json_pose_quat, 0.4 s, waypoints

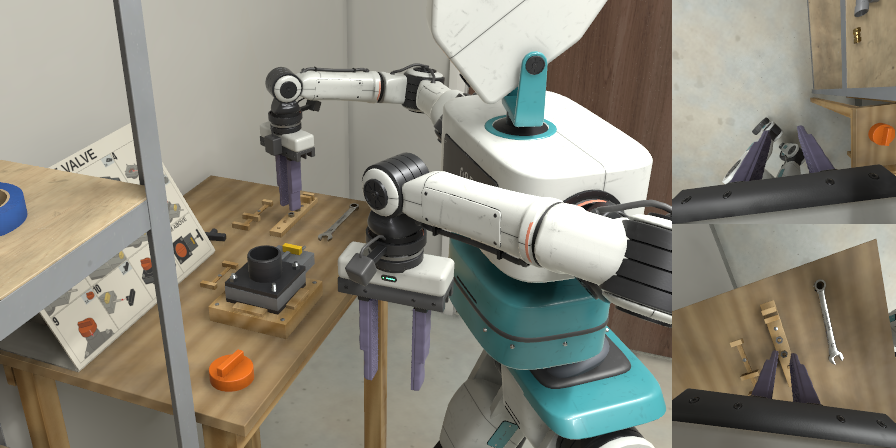R 320 -535 47, 0 0 -100, -44 90 0, 22. L 330 230 168, 0 0 -100, 81 -59 0, 50. Base. Camera 583 1008 804, -20 -86 -46, -97 24 -2
{"right": {"position": [0.320, -0.535, 0.047], "rotation": [0.002, 0.225, -0.974, 0.000], "gripper": 0.022}, "left": {"position": [0.330, 0.230, 0.168], "rotation": [0.001, 0.890, 0.455, -0.002], "gripper": 0.050}, "base": [0.000, 0.000, 0.000]}

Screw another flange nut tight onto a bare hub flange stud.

{"right": {"position": [0.320, -0.535, 0.028], "rotation": [0.001, 0.227, -0.974, 0.000]}}
